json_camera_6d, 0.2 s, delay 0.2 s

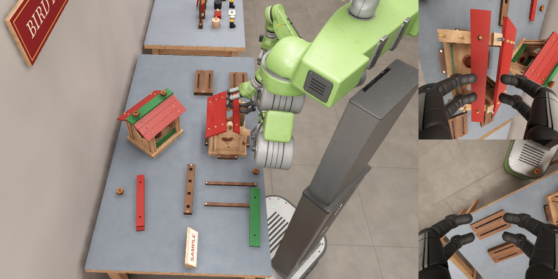R 280 -382 1660, -2 63 78, -46 69 -57, 48, tips 18 -32 131, 18 32 131, -18 32 131, -18 -32 130. L 109 -136 1437, -51 53 68, -86 -30 -41, 36, tips 18 26 130, 18 -26 131, -18 -26 131, -18 27 130. Base. Camera 1254, 1 -62 -78
{"right": {"position": [0.280, -0.382, 1.660], "rotation": [0.889, 0.366, -0.275, -0.458, 0.686, -0.566], "gripper": 0.048, "thumb": [0.018, -0.032, 0.131], "index": [0.018, 0.032, 0.131], "middle": [-0.018, 0.032, 0.131], "ring": [-0.018, -0.032, 0.130]}, "left": {"position": [0.109, -0.136, 1.437], "rotation": [0.017, 0.791, -0.612, -0.861, -0.299, -0.411], "gripper": 0.036, "thumb": [0.018, 0.026, 0.130], "index": [0.018, -0.026, 0.131], "middle": [-0.018, -0.026, 0.131], "ring": [-0.018, 0.027, 0.130]}, "base": [0.000, 0.000, 0.000]}

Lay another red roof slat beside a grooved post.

{"right": {"position": [0.367, -0.411, 1.684], "rotation": [0.769, 0.503, -0.395, -0.639, 0.595, -0.487], "gripper": 0.048, "thumb": [0.018, -0.032, 0.131], "index": [0.018, 0.032, 0.131], "middle": [-0.018, 0.032, 0.131], "ring": [-0.018, -0.032, 0.130]}, "left": {"position": [0.016, -0.133, 1.398], "rotation": [0.453, 0.713, -0.536, -0.795, 0.050, -0.605], "gripper": 0.036, "thumb": [0.018, 0.026, 0.130], "index": [0.018, -0.026, 0.131], "middle": [-0.018, -0.027, 0.131], "ring": [-0.018, 0.027, 0.130]}, "base": [0.000, 0.000, 0.000]}
